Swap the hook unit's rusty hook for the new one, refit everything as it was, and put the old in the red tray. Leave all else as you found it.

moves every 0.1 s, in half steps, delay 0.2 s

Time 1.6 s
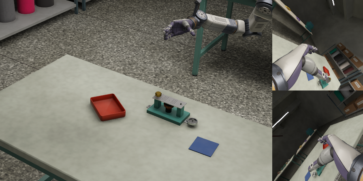C532 R559707709499503400400495501096t515488623i521606624m504606625r487607622l472604602e660732780 L640701561422500563562507578096t515512623i521394624m504394625r487393622l472396602e743738605

hold
B500497506
B500490521
B500482539
B499476551
B498474554
B498477549
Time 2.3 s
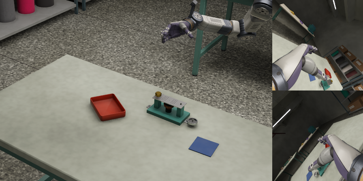C532 R554707697509504400401495491096t515488623i521606624m504606625r487607622l472604602e647732778 L650701558416500554554507584096t515512623i521394624m504394625r487393622l472396602e748738613

B498484535
B499493516
hold
hold
hold
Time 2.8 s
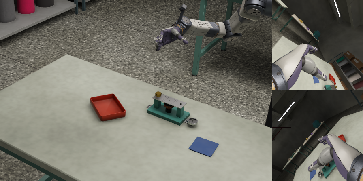C532 R550708685520503402402495480096t515488623i521606624m504606625r487607622l472604602e633732775 L660701557411500545545507589096t515512623i521394624m504394625r487393622l472396602e751738622

hold
hold
hold
hold
hold
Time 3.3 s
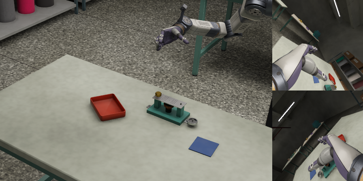C532 R550708685519503402402495480096t515488623i521606624m504606625r487607622l472604602e634732775 L660701557411500545545507589096t515512623i521394624m504394625r487393622l472396602e751738622

Rr500499500
Ri501500500m501500500r500482501l500495503
Ri502500500r501452490l503467506
Rm502500500r502437461l507440489
Ri502500500r502454449l507441461
Rr502480458l502468454
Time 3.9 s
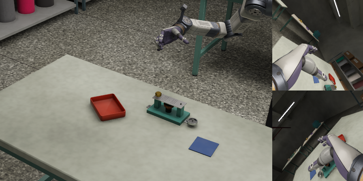C532 R550707685519503402402495480096t515488623i522605624m505606625r488573619l474585609e634732775 L660701557411500545545507589096t515512623i521394624m504394625r487393622l472396602e751738622

Rr501497482l501493467
Rl501501490
Rt500504501i500494501m500495500r500500495l501500496
R498502495507502499500t500512501i500485501m500488500
R495506487516506498500t500511501i500486501m500488500
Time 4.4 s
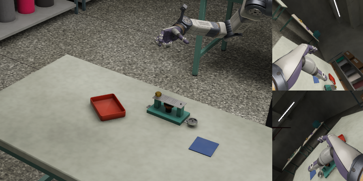C532 R550707685519503402402495480096t515488623i524605624m506606625r490540570l479539562e634732775 L660701557411500545545507589096t515512623i521394624m504394625r487393622l472396602e751738622

R492510479526508496500t500513500i500489500m500488500e466444544
R491514475533510494500t500512500i500489500m500488500e457442540
R491514470535512495500t500513500i500489500m500488500e453456523
R489514469535512495500t500514500i500489500m500488500e452484501
R487514470535512495500t500512500i500490500m500488500e448500484
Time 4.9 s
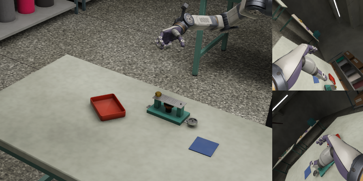C532 R548711681514522403401501486065t515506624i524585626m506588625r490540566l479539560e625720784 L660701557411500545545507589096t515512623i521394624m504394625r487393622l472396602e751738622

R487514470537514494500i500495500m500495500e441502479
R487514470536514496500t500502500i500496500m500495500e433494478
R487514470536514496500t500498500m500499500
R487514469535512495500t500504499i500496499m500496499l500501499
R487514469535512493500t500502500i500500499m500499500
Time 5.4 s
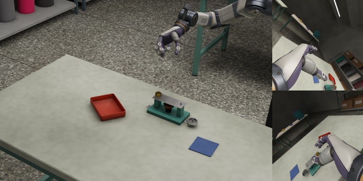C532 R545715673505551414400508499041t515519624i524574626m506575625r490540566l479539560e609719779 L660701557411500545545507589096t515512623i521394624m504394625r487393622l472396602e751738622

R486518466537512494500t500506499i500497499m500497499l500500499
R485518463536512496500t500500501i500502500m500500501l500500501
R484522461536512496500t500499500
R483524458537512494500i500502501e398420444
R483524458537512494500t500499500
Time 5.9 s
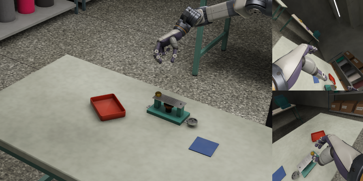C532 R541721665500575434401510512036t515522624i524572625m506573625r490540566l478539560e586709768 L660701557411500545545507589096t515512623i521394624m504394625r487393622l472396602e751738622

R484524461537512494500
R487522464535512495500l501500500
R489520469535512495500
R491518475536512496500
R490516478537512494500
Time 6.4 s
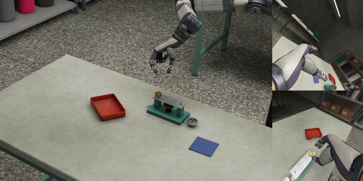C532 R537728656498592461404509526038t515520624i524573626m506573626r490540566l479539560e564681750 L660701557411500545545507589096t515512623i521394624m504394625r487393622l472396602e751738622

R493516482537512494500
R496516483535512495500e491406383
R499514487530510495500
R499510491523508497500
R500504496514504497500
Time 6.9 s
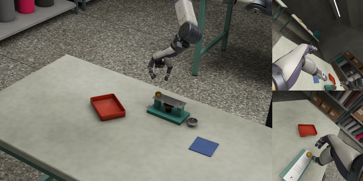C532 R536733652499600494408502539038t515520624i524573626m506573626r490540566l479539560e559652722 L660701556411500545545507589096t515512623i521394624m504394625r487393622l472396602e751738622

hold
hold
R499500502
R498500506 B500500502
R494500515500502500500 B500500505
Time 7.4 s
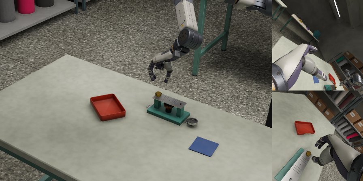C532 R536733652500600500409500541038t515520624i524573626m506573626r490540566l479539560e559650717 L660701557411500545545507589096t515512623i521394624m504394625r487393622l472396602e751738622

R492500525500504500500 B500500509
R490500533500506500500 B500500513
R487500540500508500500 B500500517
R485498546500508500500 B500500519
R483500549500508500500 B500500520
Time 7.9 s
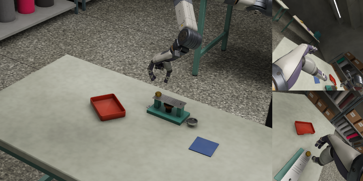C532 R535733652500600500409500541038t515520624i524573626m506573626r490540566l479539560e558653719 L666701555409500541541507591096t515512623i521394624m504394625r487393622l472396602e755738624

R483500551500508500500 B500500520
R483500551500510500500 B500500520
R484502548500508500500 B500500519
R487502540500506500500 B500500516
R490502533500506500500 B500500513
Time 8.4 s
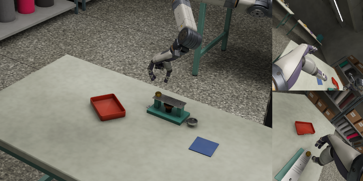C532 R535733652500600500409501541038t515520624i524573626m506573626r490540566l479539560e557665723 L677701553406500535535507594096t515512623i521394624m504394625r487393622l472396602e761738628

R492500525 B500500510
R494500515 B500500506
R497500507501502503500
hold
R500500500500500500500
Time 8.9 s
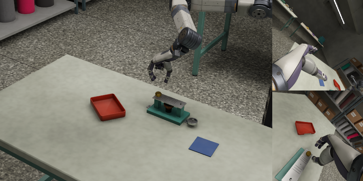C532 R535733652500600500409500540038t515520624i524573626m506573626r490540566l479539560e558676725 L683701552405500531531507595096t515512623i521394624m504394625r487393622l472396602e764738630

hold
hold
R501512498
R501524498
R502534496
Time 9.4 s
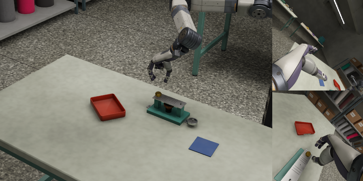C532 R535734652500600500409500541038t515520624i524573626m506573626r490540566l479539560e558676725 L683701552405500531531507595096t515512623i521394624m504394625r487393622l472396602e764738630

R500538496
R501540494
R502540496
R502536496
R501532498
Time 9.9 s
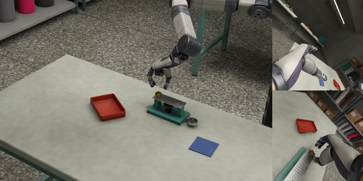C532 R535743651500600500409500541038t515520624i524573626m506573626r490540566l479539560e557668719 L683701552405500531531507595096t515512623i521394624m504394625r487393622l472396602e764738630

R501526498
R500520500
R500512500
hold
hold
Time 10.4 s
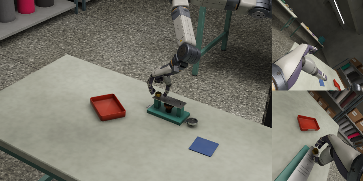C532 R536750651500600500409500541038t515520624i524573626m506573626r490540566l479539560e557663715 L683701552405500531531507595096t515512623i521394624m504394625r487393622l472396602e764738630

Rt500506500i500493500m500493500
Rt500512500i500488500m500488500
Rt500506500i500494500m500494499
Rt501511497i499494498m500494497r500500499l500500499
Rt502522492i498489496m500490495r500500497l500500497
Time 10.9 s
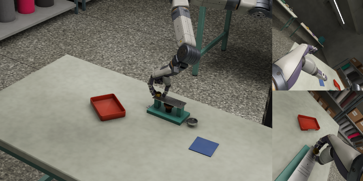C532 R536750651500600500409500541021t515529624i524565626m506565626r490540566l479539560e557663714 L683701552405500531531507595096t515512623i521394624m504394625r487393622l472396602e764738630

Rt504534484i497482493m499484492
R500498500500496500500t504536483i497480493m499483492r500500497
R500496500500472500500t505536482i497479492m499483492r500500497l501500497
R501496498500448500500t505536482e516622596
R503498499500434500500t504530487i499482494m501487495r500500497e533650607
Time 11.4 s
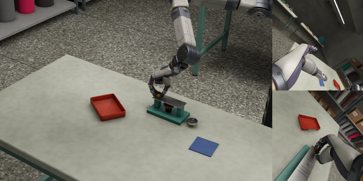C532 R536750651500600500406500534016t515532623i523564625m504561624r490540562l479539557e557667718 L683701552405500531531507595096t515512623i521394624m504394625r487393622l472396602e764738630

R502498501498420499500t503529488i499482494r500500497l500500498
R500498500498400499500t503530487l500500498e559594601
R500498500499390502500t503527489i497484495m500487495r500501498l500500498
R502498501499390502500t504524490i497487495m500489495r500501498l500501498
R502498501498398499500t504521492i498489496m500490496e527498549
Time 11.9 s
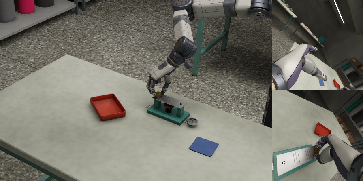C532 R535750651500600501413501451016t514532623i524564625m506562625r490540558l479540553e568695744 L683701552405500531531507595096t515512623i521394624m504394625r487393622l472396602e764738630

R500498500498406499500t503519493m500491496r500501499
R503498499498412499500t503519494l500501499
R503498499500416500500t502519493r499502499e496492498
R501498498500420500500t503521493m500490496l500501499e497518486
R500498500498420499500e495534472
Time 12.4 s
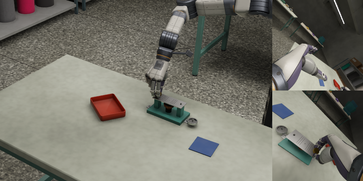C532 R535750651500600501466501406017t515531623i524564625m506563625r490541557l478541551e571693751 L683701552405500531531507595096t515512623i521394624m504394625r487393622l472396602e764738630

R503498499498414499500t503524491i498487496m500489495r500501499e487528460
R503498499500402500500
R503498499500402500500t503521492i498488496m499490496
R503498499500418500500t504524491
R503498499500436500500t504523491
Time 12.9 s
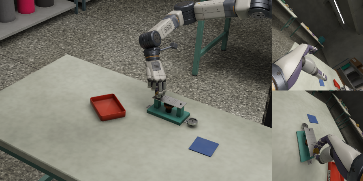C532 R535750651500600500549500413016t514531624i524563625m506562624r490543556l478542551e566696739 L683701552405500531531507595096t515512623i521394624m504394625r487393622l472396602e764738630

R504498500502442501500t504524491
R503498499502446501500e473442447
R503498499500452500500
R502498501500460500500e487480460
R501498503500464500500
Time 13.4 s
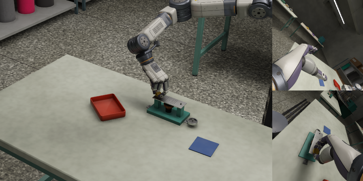C532 R535750651500600500581500441016t515531624i524563625m505561624r490543555l478542551e559684726 L683701552405500531531507595096t515512623i521394624m504394625r487393622l472396602e764738630

R502498501502466501500t504523491m500492496
R502498501502466501500t503519493i498491497m501493497
R502498501502464501500t503521493i498489497
R502498501502462501500t501513496i499494498m500495498
R504498502502458501500t500501500i500499500m499499500
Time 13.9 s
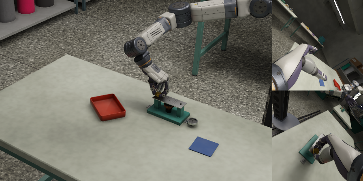C532 R535750651500600500595500469017t515531624i524564625m506562625r490543555l478542551e559692717 L683701552405500531531507595096t515512623i521394624m504394625r487393622l472396602e764738630

R502498501502462501500t500498500i500502500m499502500
R502498501t500497500i500504500m499504500
R502498501500494500500t500494500i500507500m500508500r500499502l500499501
Rt500493500m501508500r500499504l500498504
Rr500498507l500499503
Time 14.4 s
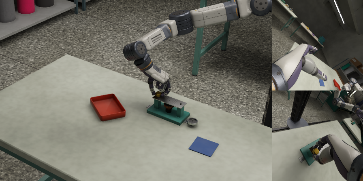C532 R535750651500600500600500493025t515526624i524567625m505566625r490543556l478542551e560696711 L683701552405500531531507595096t515512623i521394624m504394625r487393622l472396602e764738630

Rt500498500l501499505
hold
Rr500500502l500500503e503512497
Rr500500502l500500502e506520496
R499502502500508500500r500500502
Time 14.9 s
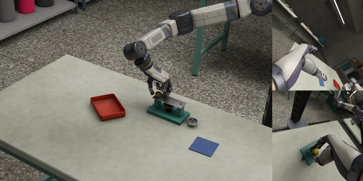C532 R535749651500600500600500493035t515522624i524571625m506572625r490541563l478540557e560696711 L683701552405500531531507595096t515512623i521394624m504394625r487393622l472396602e764738630

R497502501500526500500r500500502l501500501
R497502501500546500500r500500502l501500501
R499500502500562500500e503486560
R502498501500570500500l500499501e510500567
R503500499500574500500e521518572
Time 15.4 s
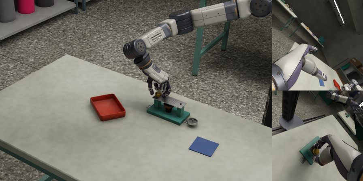C532 R535750651500600500594500465035t515522624i524571625m506572625r490540566l479540559e561696718 L683701552405500531531507595096t515512623i521394624m504394625r487393622l472396602e764738630

R502502501500582500500
R499500502500590500500
R498498504499600502500
R499498502499608502500
R499498502500610500500e547528568
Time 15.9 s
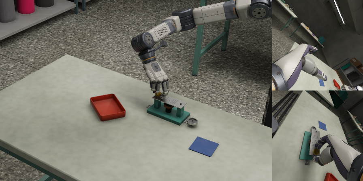C532 R535750651499600501535501406035t515522624i524571625m506572625r490540566l478539559e568704737 L683701552405500531531507595096t515512623i521394624m504394625r487393622l472396602e764738630

R500498500498606499500
R503500499498600499500
R503500499498598499500
R501500498500598500500
R501502498500604500500
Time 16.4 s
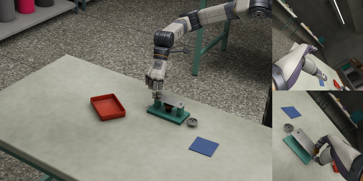C532 R535750652500600500455500411035t515522624i524571625m506572625r490540566l478539559e578710749 L683701552405500531531507595096t515512623i521394624m504394625r487393622l472396602e764738630

R499502497500612500500
R499500497502618501500
R499500497502620501500t500504500i500496500m500496500
R498500499502618501500
R498500499502614501500t500504500i500496500
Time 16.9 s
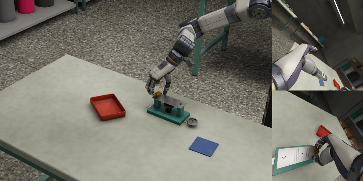C532 R536750651500600499401500487033t515522624i524571625m506571625r490540566l478539559e576718735 L683701552405500531531507595096t515512623i521394624m504394625r487393622l472396602e764738630

R500498500503578499500t500504500i500495500m500496500
R500500500503534499500m500496500
Rt500503500
Ri499499500m500500499
R502500501t501511497i499495498m500496498r500500498l500501498
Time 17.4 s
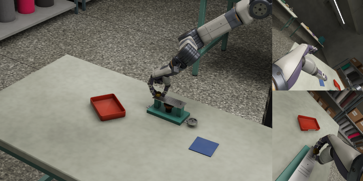C532 R535750651500600500409500541021t515528624i524564625m506565625r490540566l478539559e575722720 L683701552405500531531507595096t515512623i521394624m504394625r487393622l472396602e764738630

R500500500500478500500t501513496i499494498m500495498r500500497l501500497e494484524
R499502502500436500500t500508497i499496498m500497499l501501497
R500500504500400500500t500509497i499495499m500496499r500500497l501501498
R501500503500384500500t501513496i499494498m500495498r500500497l501501498
R499500502500380500500t501517495i499491498m500493498l500500498
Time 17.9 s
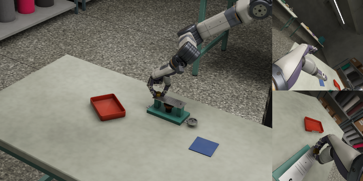C532 R535750651500600500400500504019t516531623i523564625m506564624r490540563l479540556e574718731 L683701552405500531531507595096t515512623i521394624m504394625r487393622l472396602e764738630

R499500502500380500500t501520493i499489496m499491496r500500497l500500498
R499498502500386500500t501522492i498488496m499490496l500500498e510462559
R499498502498396499500r500501497l500501498e492448538
R497498501498404499500t500520492l500501498
R497498501498406499500t500519493i499490497m500491497r500501498
